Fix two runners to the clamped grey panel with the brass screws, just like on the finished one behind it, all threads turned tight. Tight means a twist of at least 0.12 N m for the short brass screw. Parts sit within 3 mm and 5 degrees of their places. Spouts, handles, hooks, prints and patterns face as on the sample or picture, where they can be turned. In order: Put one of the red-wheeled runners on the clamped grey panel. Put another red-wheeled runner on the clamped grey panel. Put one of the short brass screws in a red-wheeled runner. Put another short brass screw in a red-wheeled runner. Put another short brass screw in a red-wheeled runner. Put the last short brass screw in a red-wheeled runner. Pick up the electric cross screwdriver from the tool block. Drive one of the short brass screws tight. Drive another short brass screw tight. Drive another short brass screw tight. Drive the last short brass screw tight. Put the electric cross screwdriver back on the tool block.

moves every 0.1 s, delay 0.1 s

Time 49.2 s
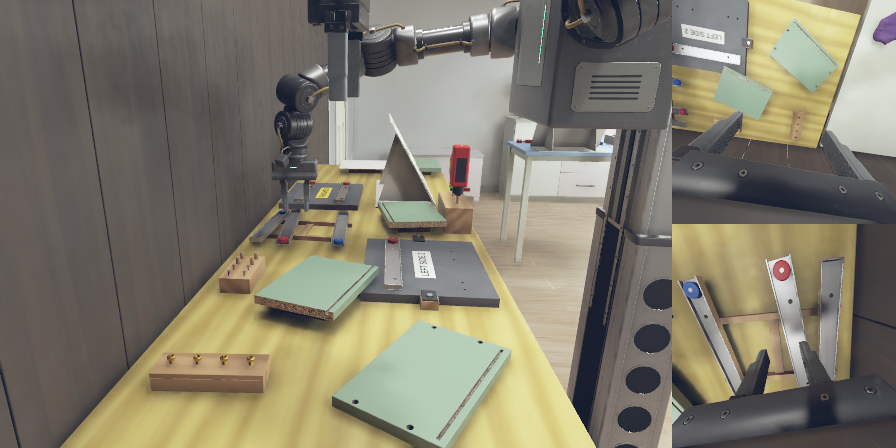C517 R473584548500600500400500504042e525485564 L504507406500600500483500401110e545411366

R494507506
hold
hold
R501505504
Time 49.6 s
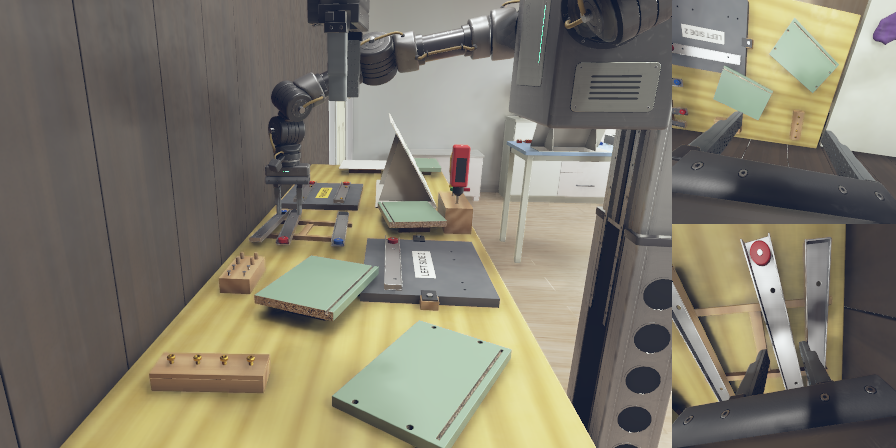C517 R469587552500600500400500504042e525489560 L504507406500600500483500401110e545411366

R502511507
R502513506
R501512503
R500510500
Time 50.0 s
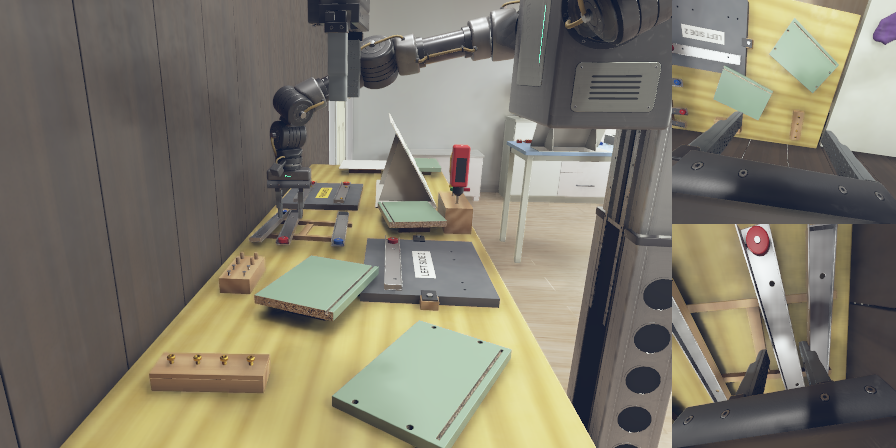C517 R470591554500600500400500504042e526492560 L504507406500600500483500401110e545411366

R501509499
R501508500
R500507500
R500504500500499500500
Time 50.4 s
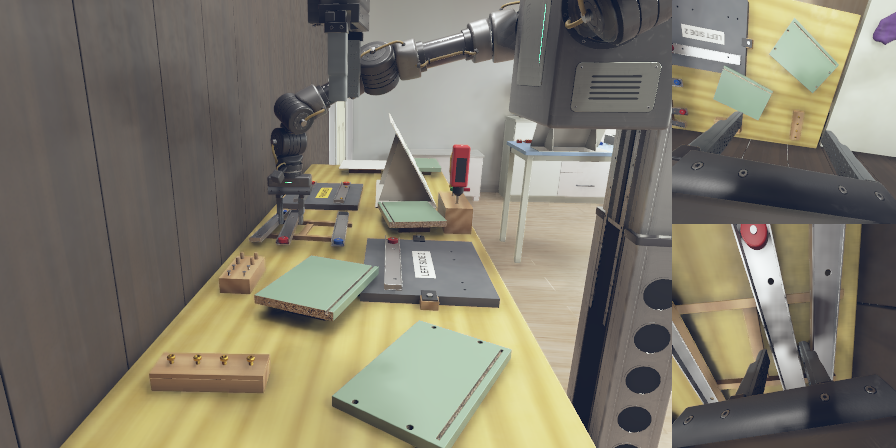C517 R470595554500600500400500504042e526496558 L504507406500600500483500401110e545411366

hold
R500500500
R500500500500500500460
R500500500500500500460
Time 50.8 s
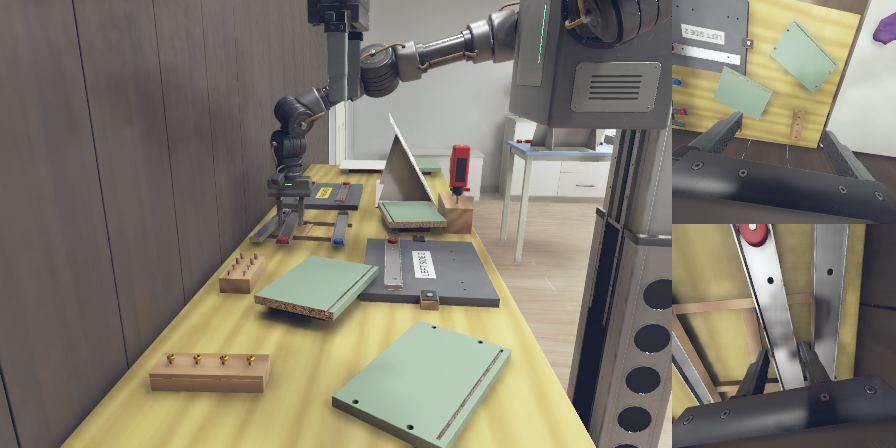C517 R470596554500600500400500503042e526497557 L504507406500600500483500401110e545411366

R500500500500500500460
hold
R501500500500500500490
R501500500500500500490
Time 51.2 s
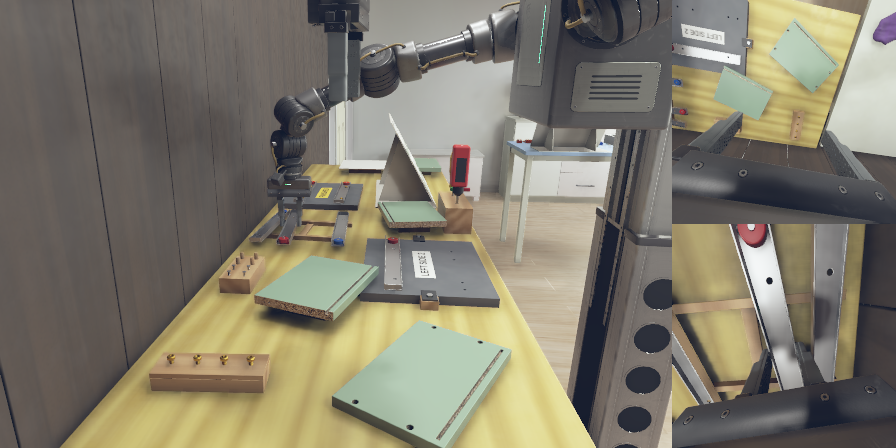C517 R470596554500600500400500503034e526497557 L504507406500600500483500401110e545411366

R500500500500500500490
hold
hold
hold
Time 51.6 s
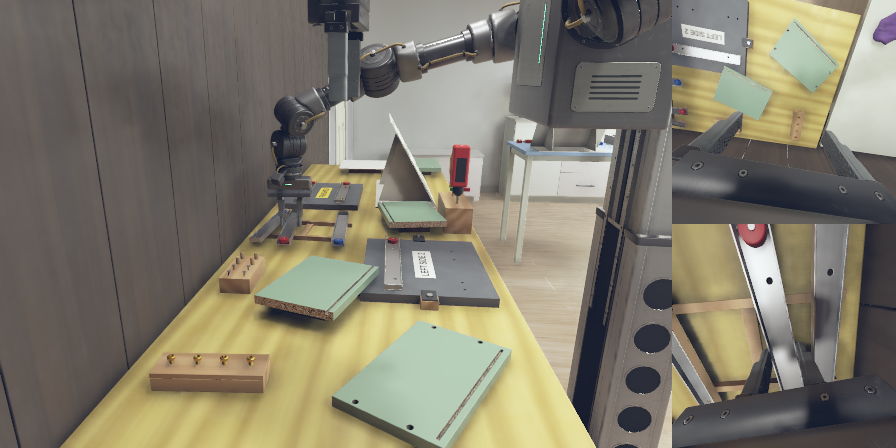C517 R470596554500600500400500503033e526497557 L504507406500600500483500401110e545411366

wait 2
R500493500
R500485500
R500475501
R503470499500502500500
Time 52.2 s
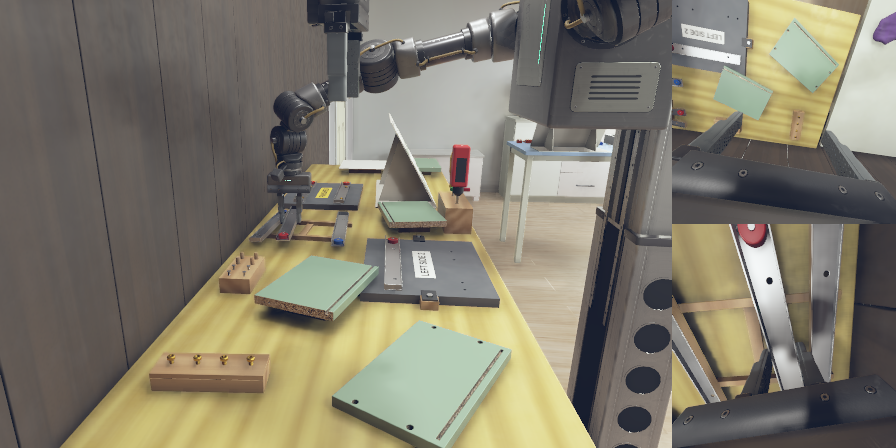C517 R470592554500600500400500503033e526494559 L503507406500600500483500401110e545411366

R513472491500511500500
R524477481500521499500
R532484474500528499500
R535491471499533500500
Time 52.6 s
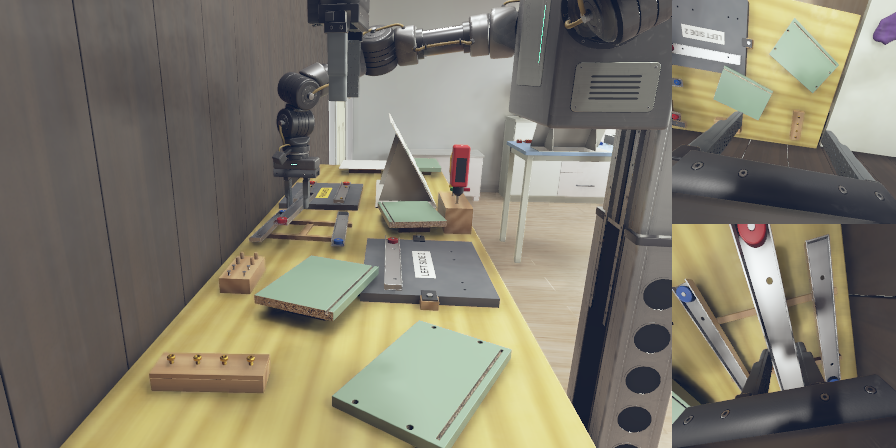C517 R479581547500600501405500530033e527483572 L504507406500600500483500401110e545411366

R536497471499535500500
R535499472499536500500
R534500473500536500500e503509505
R532500474500536499500e500502499
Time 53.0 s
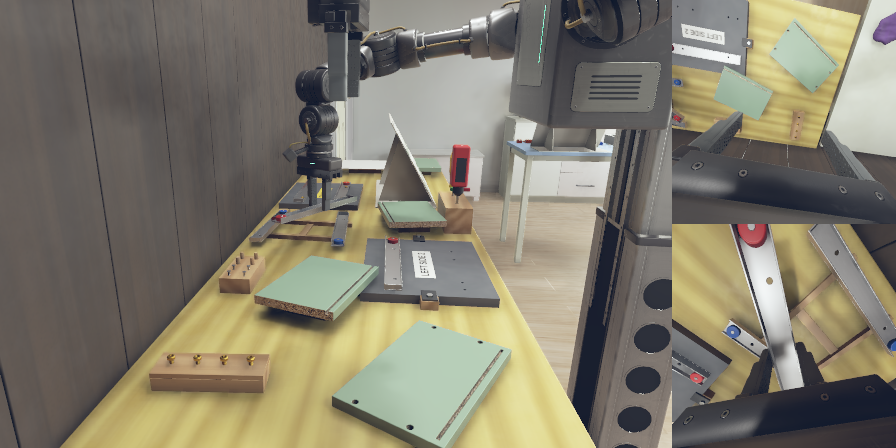C517 R492580536499600500428499570033e529486577 L504507406500600500483500401110e545411366

R531500474499535499500e498495496
R531500474500536500500e497496493
R531499476500536500500e496498490
R531499476500535500500e496501488
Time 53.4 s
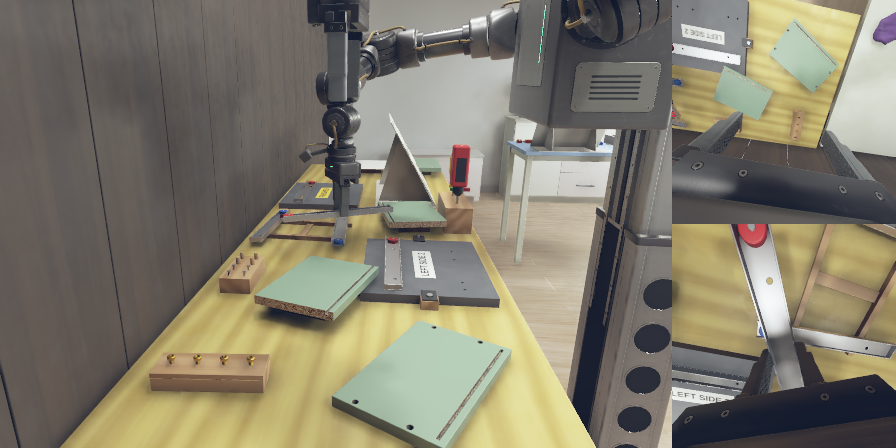C517 R505580525499600500473499596033e529486576 L504507406500600500483500401110e545411366

R530500476499535500500e495497486
R530500477499536500500e495498484
R530499476500536499500e494496480
R531500475500536499500e494498478
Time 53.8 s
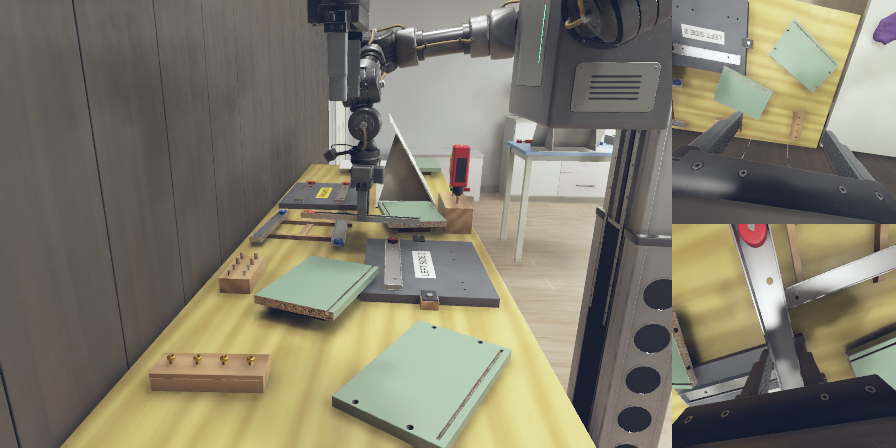C517 R520580514500600500532500595033e526485568 L504507406500600500483500401110e545411366

R531500475500536500500e494498475
R531499475500536500500e494496473
R531499475500536500500e496503471
R532499474500536500500e496502469
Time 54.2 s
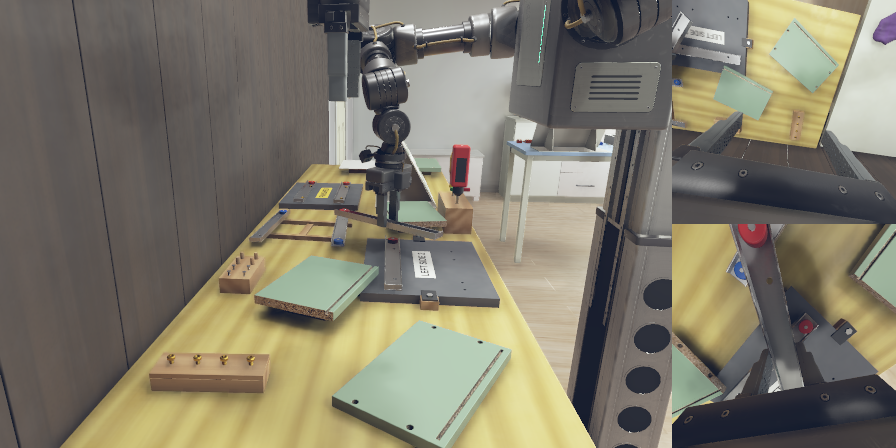C517 R531580505500600500571500570033e524484560 L504507406500600500483500401110e545411366

R534500473499536500500e497499463
R535500472500535500500e498501460
R536499471500535500500e500498455
R538501469500535500500e503502451
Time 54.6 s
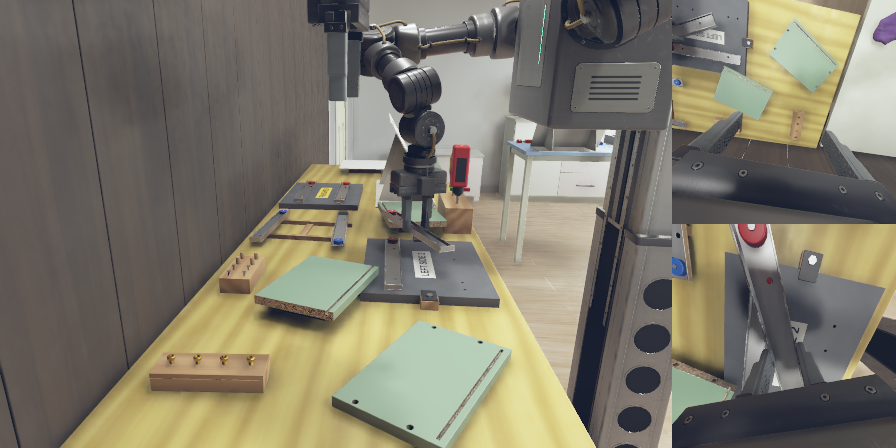C517 R546580493500600500597500525033e523485545 L504507406500600500483500401110e545411366

R537508470500527500500e507511452
R534516473500517499500
R523520482500508499500
R512520492
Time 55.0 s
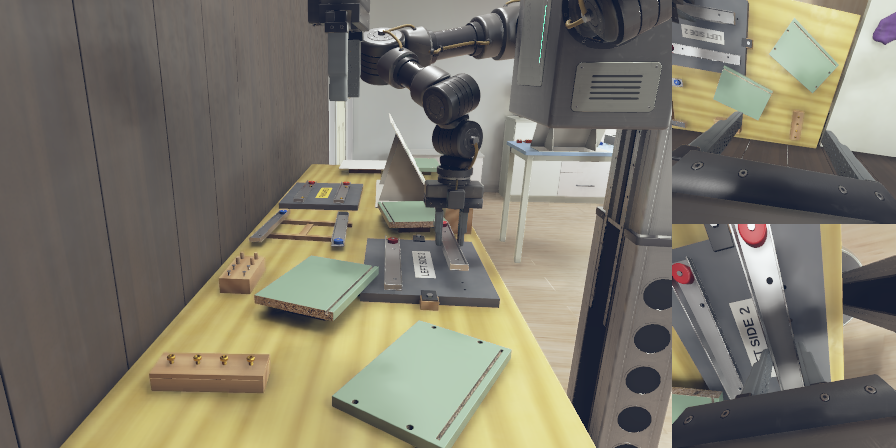C517 R561585480500600500600500491033e526489525 L504507406500600500483500401110e545411366

R504513498
hold
hold
hold
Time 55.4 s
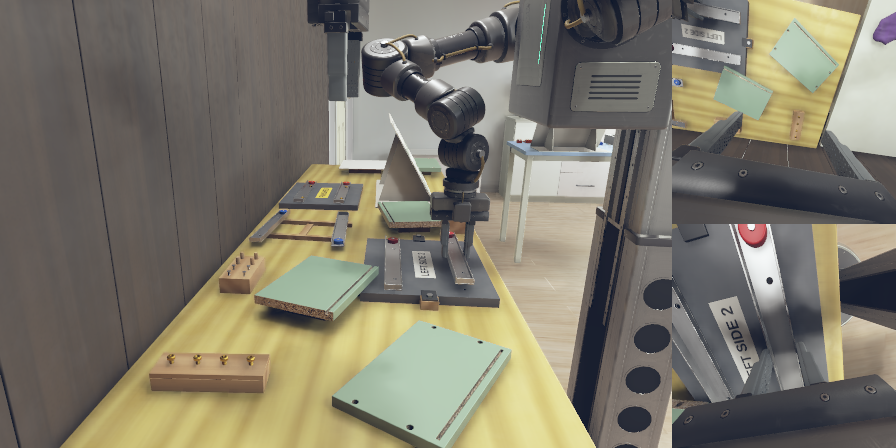C517 R562590480500600500599500490033e527495522 L504507407500600500483500401110e545411366

R500504499
R499510500
R500512500
R500510500
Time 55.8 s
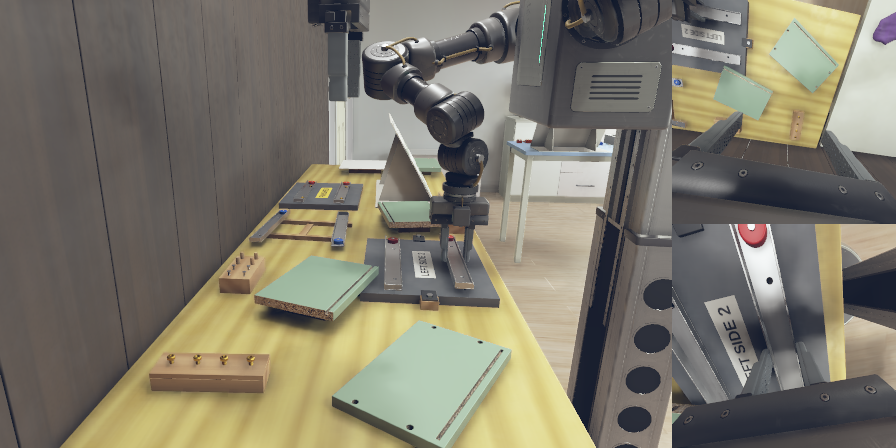C517 R562592479500600500599500490033e528497522 L504507406500600500483500401110e545411366

R500505500
hold
hold
R500501500500501501510
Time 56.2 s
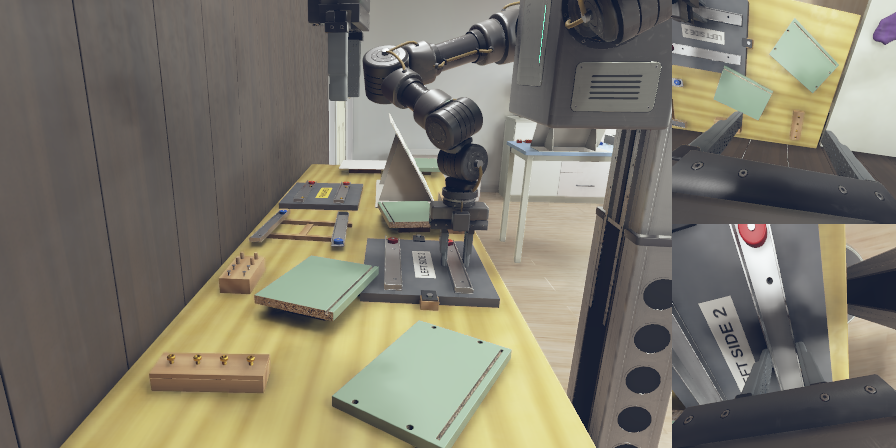C517 R562594479500600500599500490033e528499522 L504507406500600500483500401110e545411366

R500501500500501501509
hold
R500501500500500500500
R500499500
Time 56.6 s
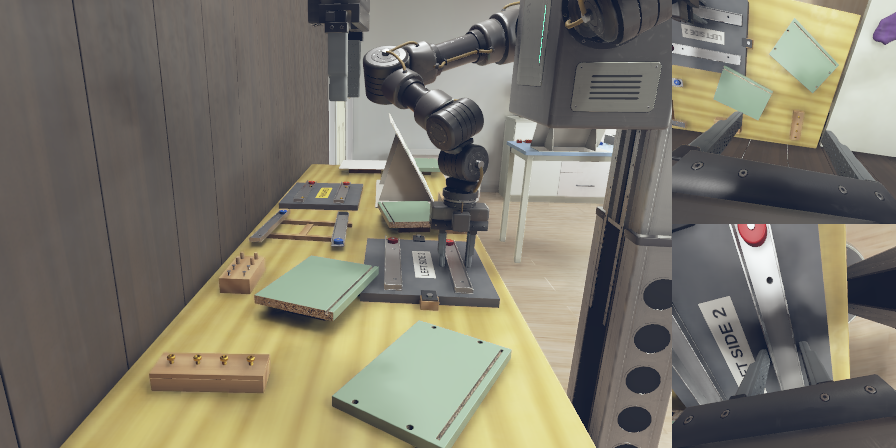C517 R562595479500600500599500489042e528499522 L504507406500600500483500401110e545411366

R500493500
R500486500
R500480500
R499476503500499500500
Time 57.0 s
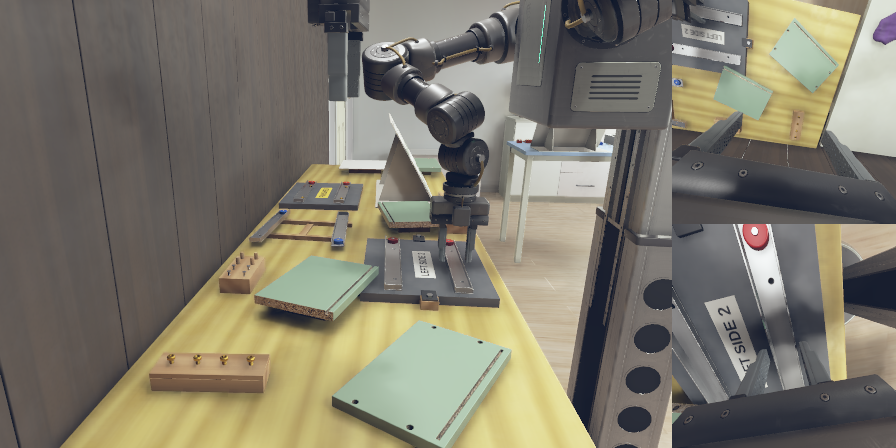C517 R562591479500600500599500489042e528497522 L504507406500600500483500401110e545411366

R491476515500495500500
R482478529500490500522e489474533
R476476541500486499500e489468547
R474473548500483499500
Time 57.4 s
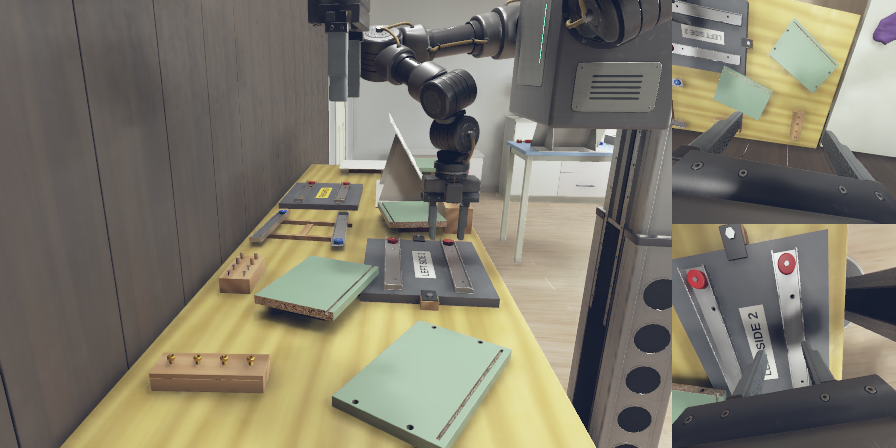C517 R556579490500600500600500503062e523484534 L504507406500600500483500401110e545411366

R476472551500481500500
R478471553500480500500
R481471554500479500500
R484471554500478500500
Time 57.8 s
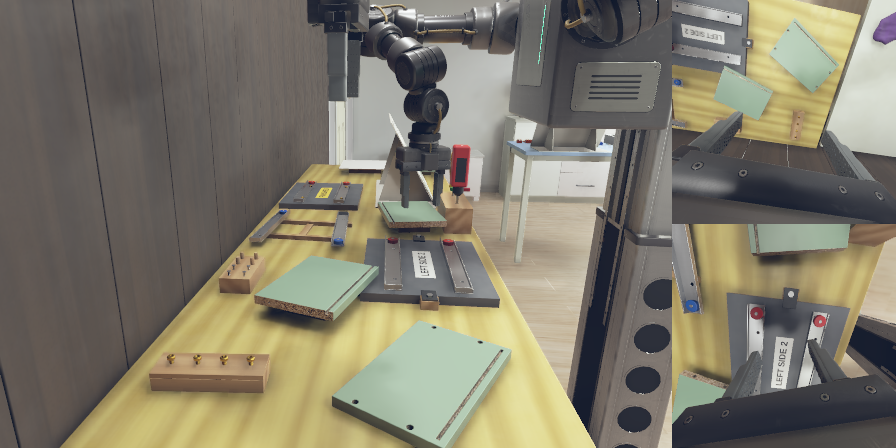C517 R546567512500600500595500532064e524470562 L504507406500600500483500401110e545411366

R487472555501477500500
R490471556501478500500
R494471557500478500500e536471564
R497471557500478500500
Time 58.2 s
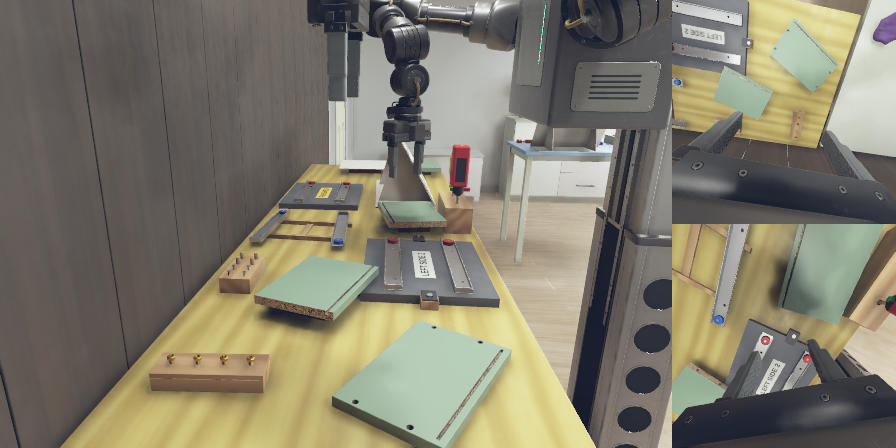C517 R542556533500600500582500557064e532461583 L503507406500600500483500401110e545411366

R501472557501478500500
R504471557501479500500
R507471557501480500500e558480549
R509472556500481500500e562478541
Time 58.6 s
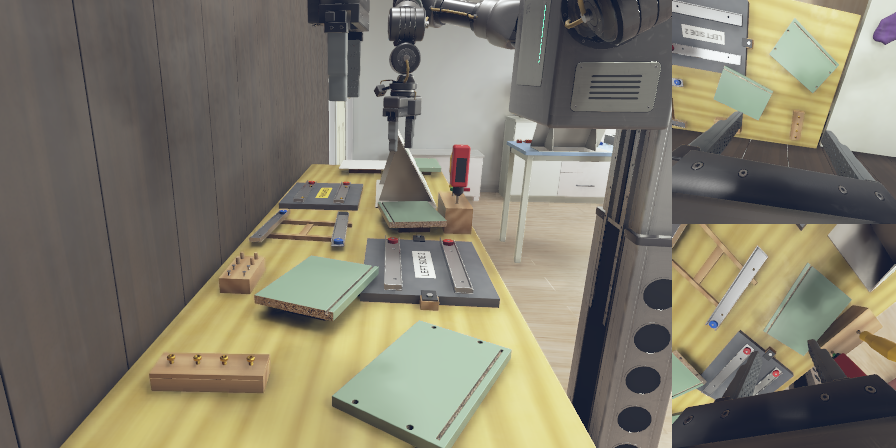C517 R543543558500600500560500580064e553452609 L504507406500600500483500401110e545411366

R511474551500484499500e559484534
R513476545501488499500e553492528
R511481535501493500500e541495518
R508486525e530493510
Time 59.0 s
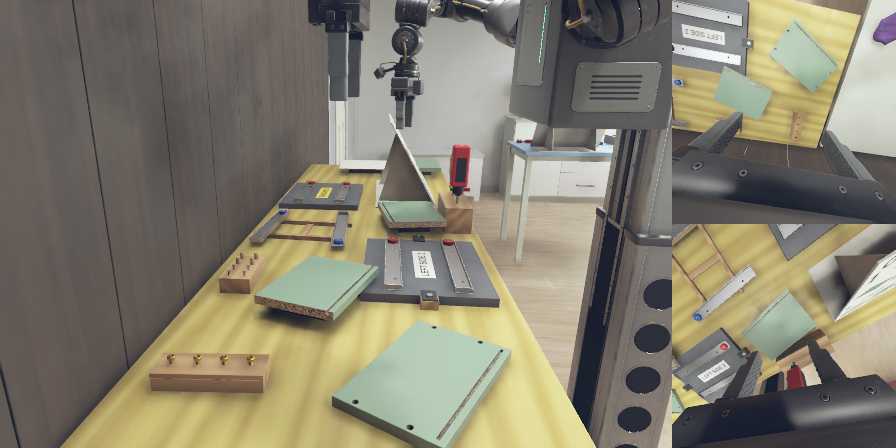C517 R548532579500600499542501591064e578445625 L504507407500600500483500401110e545411366

R504493513e515494504
hold
R499500500
hold
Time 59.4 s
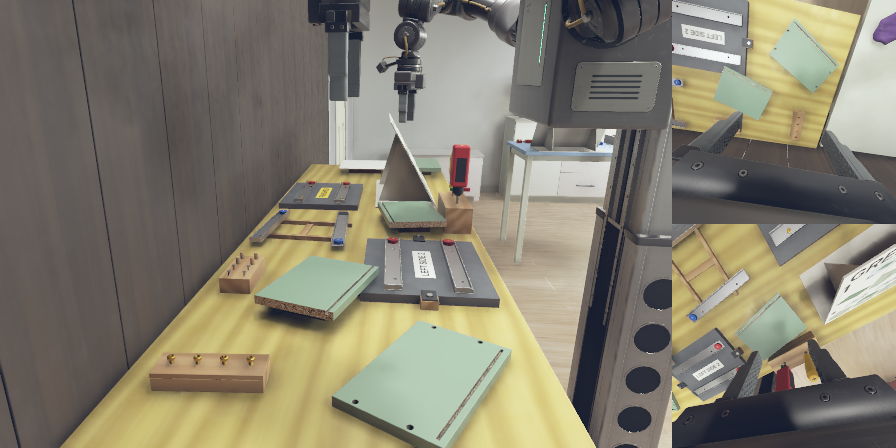C517 R549530583500600500541500591064e587444628 L504507406500600500483500401110e545411366

hold
hold
hold
L499499497
L498498492501500501500
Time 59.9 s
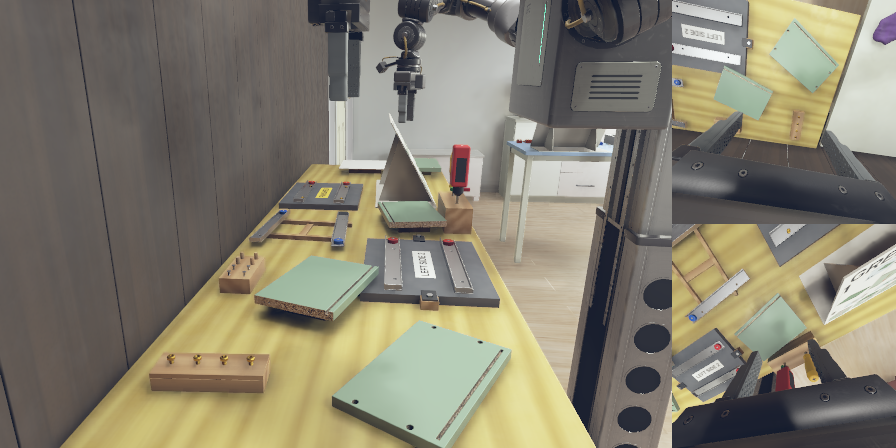C517 R549530584500600500541500591064e586443628 L504507406500600500483500401110e545411366

L497497487501500502500
L496497482501501503500e512500489
L496496477502501503500e516500486
L496495473502501503500e519503482
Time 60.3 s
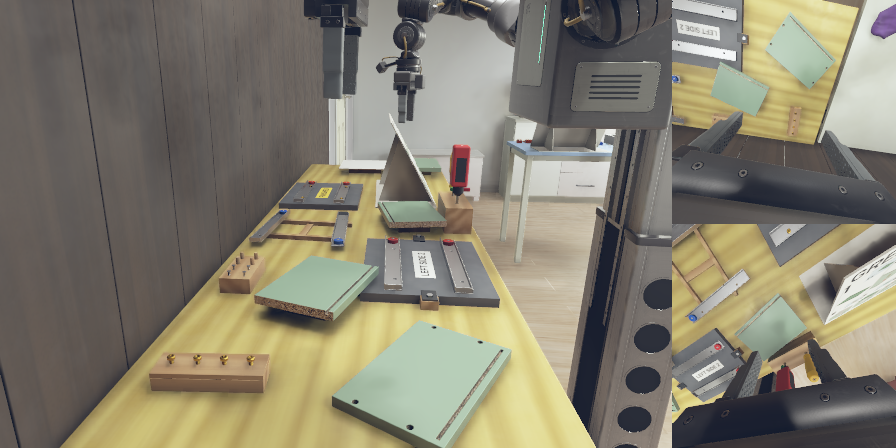C517 R549530583500600500541500591064e586443628 L502506399496600502482502402110e550412360

L496496468502502504500e521505479
L497498464503502505500e524508476
L499500461503503505500e526511474
L501503458504504505500e527515473
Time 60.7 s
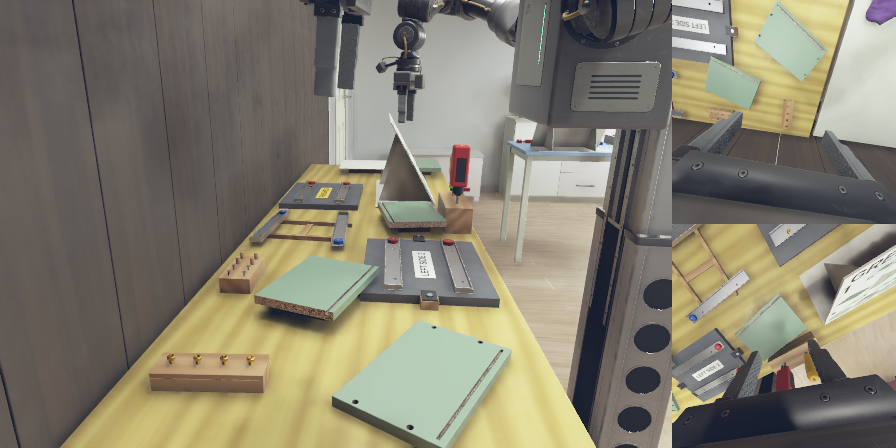C517 R549530584500600500541500591064e587443628 L501505386491599506480504402110e558414353

L503507457504505505500e528519471
L505512458504505506500e528524471
L506518460504507506500e527528472
L508524463505509505500e525533473
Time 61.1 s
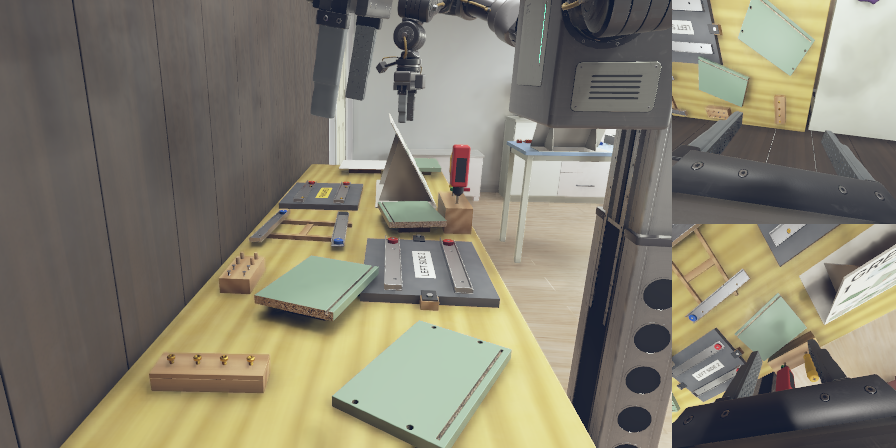C517 R549530583500600500541500591064e587443628 L502508368484598514472509405110e570422340

L509531468505511505500
L509537475505512506500
L508543483506514506500e515547478
L507548492506517505500e507552481
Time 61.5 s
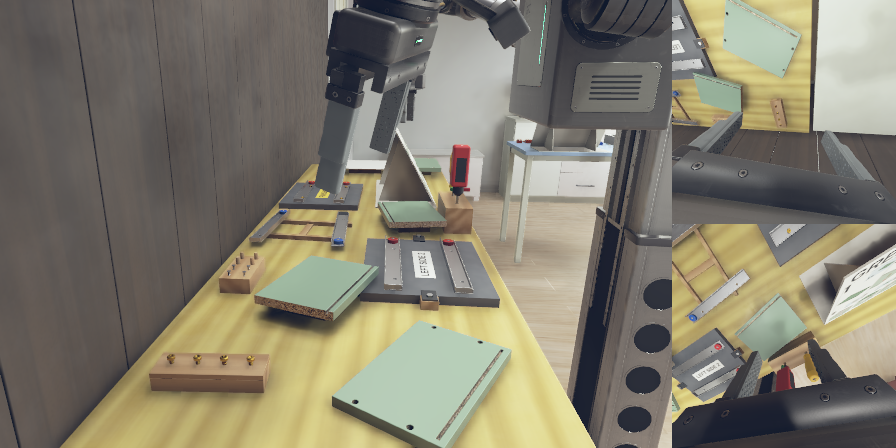C517 R549530583500600500541500591064e587444628 L506523355479594525455514412110e580438329

L505551502505519505500e500552486
L502553511504521506500e494551491
L499553520504523506500e488551494
L496551527503525506500e479548499
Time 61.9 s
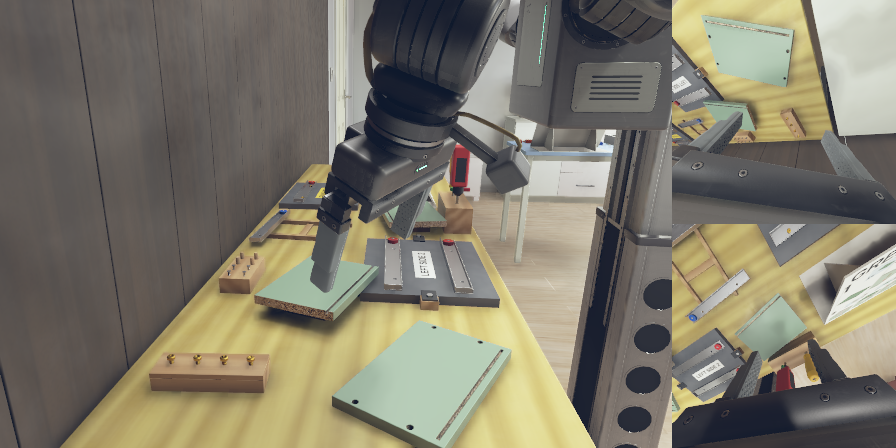C517 R549530583500600500541500591064e587444628 L507545357481590539430516430110e581460323

L494549534503528507500e475545504
L493546538502530508500e471541508
L491540540500531509500e465532512
L488534541499532511500e460526516
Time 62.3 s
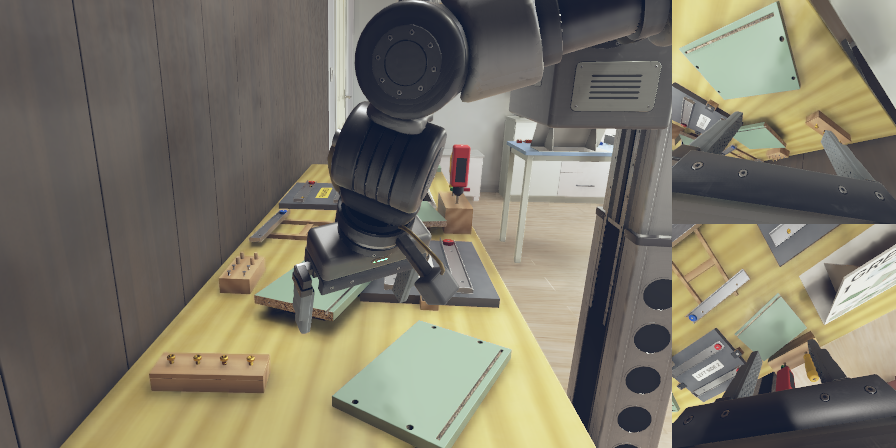C517 R549530583500600500541500591064e586443628 L505566372491587549406509466110e570480324

L489529539498533511500e461519518
L489525535496534510500e457512522
L486520531495535511500e457506524
L485515525494534511500e458499525
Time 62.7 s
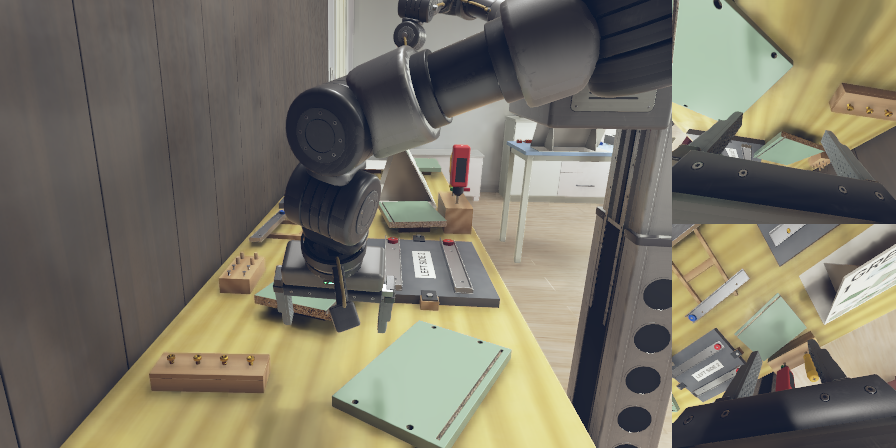C517 R549530583500600500541500591064e586443628 L499578388502588548401494516110e552489332

L484511519493533511500e461494525
L482506513492532511500e465489525
L481502507491530510500e466485526
L480498502490528510500e471482524
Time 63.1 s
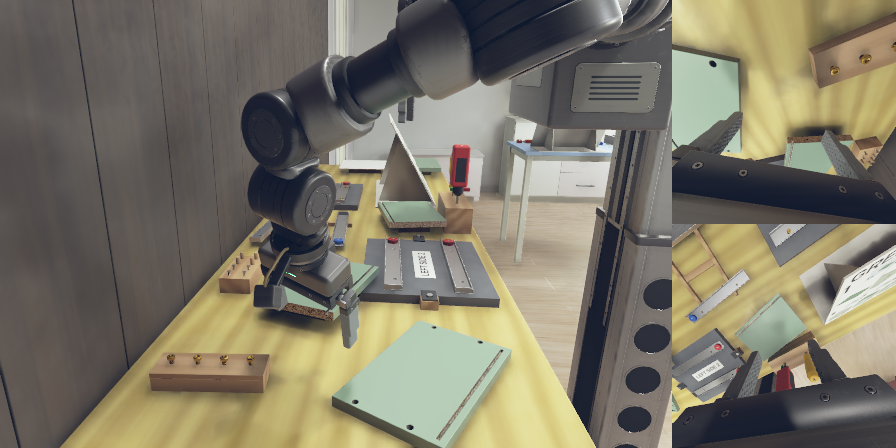C517 R549530583500600500541500591064e587444628 L492582395508593536423483561110e536487343

L479495497490526509500e474480523
L479493493490524508500e478480521
L479490491490522507500e480479520
L480489490490519506500e485481519
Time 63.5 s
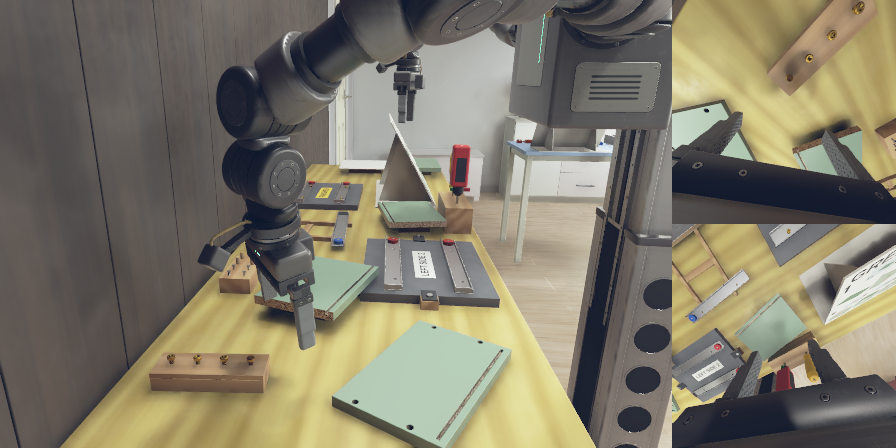C517 R549530583500600500541500591064e586444628 L483580394507598519454486587110e524479353

L481487490491517505500e487482516
L484488490492514504500e490482513
L486489491493511504500e492483512
L489491492494509503500
